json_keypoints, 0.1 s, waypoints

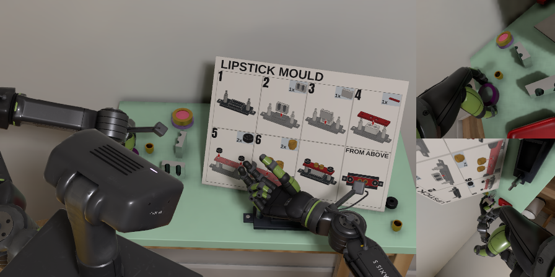R 431 -70 200, 4 82 57, 22 55 -80, 68, tips 15 5 124, 23 88 125, 6 88 125, -10 41 66, -21 39 60. L 468 275 18, 0 1 -100, -87 -49 0, 70, tips 15 -4 124, 24 -89 125, 7 -89 125, -10 -40 66, -22 -39 60. Base. Camera -402 -402 1152, 63 33 -70, 48 -88 2
{"right": {"points": [426.2, -168.9, 131.7, 420.7, -94.6, 235.4, 440.3, -46.4, 165.0], "thumb": [15.4, 5.5, 124.4], "index": [23.5, 88.1, 125.4], "middle": [5.8, 87.9, 125.3], "ring": [-9.7, 40.5, 65.6], "little": [-21.4, 38.6, 59.7]}, "left": {"points": [468.2, 273.5, 137.8, 428.7, 252.5, 17.8, 506.6, 296.6, 17.9], "thumb": [15.1, -4.5, 124.4], "index": [23.8, -89.0, 125.2], "middle": [6.8, -89.0, 125.5], "ring": [-10.3, -39.8, 66.5], "little": [-21.7, -38.6, 59.9]}, "base": [0.0, 0.0, 0.000]}

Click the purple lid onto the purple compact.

{"right": {"points": [426.9, -169.0, 131.4, 421.4, -94.8, 235.2, 440.6, -46.6, 164.9], "thumb": [15.4, 5.7, 124.4], "index": [23.4, 87.8, 125.5], "middle": [5.8, 87.7, 125.2], "little": [-21.1, 38.6, 59.8]}, "left": {"points": [467.5, 273.8, 137.6, 429.8, 253.3, 17.5, 505.8, 295.3, 17.8], "thumb": [15.2, -7.3, 124.4], "index": [23.8, -85.6, 125.2], "middle": [6.7, -86.1, 125.5], "ring": [-10.4, -39.8, 66.4], "little": [-21.4, -38.6, 60.0]}, "base": [0.0, 0.1, 0.000]}
